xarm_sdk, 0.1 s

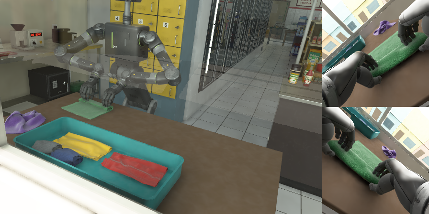R 370 -17 829, 26 8 -96, 95 14 27, 30, tips 15 24 124, 21 70 126, 4 70 125, -13 70 122, -28 72 109. L 374 132 830, 26 -8 -96, -95 14 -27, 30, tips 15 -24 124, 21 -69 125, 4 -70 125, -13 -70 121, -28 -72 109. Base. Camera 1587 1092 1463, -83 -40 -38, -46 88 9
right.set_servo_cartesian([369.6, -17.4, 829.4, 164.1, -2.4, 99.3])
right.set_gripper_position(270)
right.move_thumb(15.0, 24.1, 124.4)
right.move_index(21.0, 69.6, 125.7)
right.move_middle(3.8, 69.5, 125.1)
right.move_ring(-12.8, 69.6, 121.6)
right.move_little(-27.6, 72.3, 109.1)
left.set_servo_cartesian([373.8, 131.7, 830.0, -164.2, -2.5, -98.8])
left.set_gripper_position(270)
left.move_thumb(15.1, -24.0, 124.0)
left.move_index(21.2, -69.4, 125.4)
left.move_middle(4.0, -69.6, 125.2)
left.move_ring(-12.8, -70.3, 121.4)
left.move_little(-27.8, -72.2, 109.0)
base.move(0.0, 0.0, 0.0)

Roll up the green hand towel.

right.set_servo_cartesian([369.3, -17.6, 824.0, 163.9, -2.6, 99.3])
right.move_thumb(15.1, 23.8, 124.4)
right.move_index(21.0, 69.2, 125.5)
right.move_middle(3.9, 69.7, 125.2)
right.move_ring(-12.9, 69.5, 121.6)
right.move_little(-27.5, 72.1, 109.1)
left.set_servo_cartesian([373.9, 131.9, 824.5, -164.1, -2.5, -98.8])
left.set_gripper_position(272)
left.move_thumb(15.2, -23.8, 124.0)
left.move_index(21.1, -69.7, 125.0)
left.move_middle(4.0, -69.7, 125.2)
left.move_ring(-12.8, -70.6, 121.4)
left.move_little(-27.8, -72.1, 109.0)
